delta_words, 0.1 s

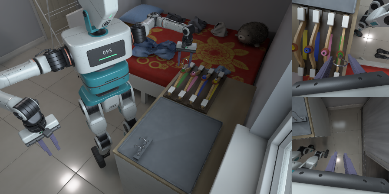R -404 744 442, 0 100 0, -73 0 -68, 26. L 256 836 1168, 0 100 0, -97 0 26, 62. Base. Camera 1772, -1 70 71, 100 2 0

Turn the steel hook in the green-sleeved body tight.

R right 0 L ccw 26 B500500500
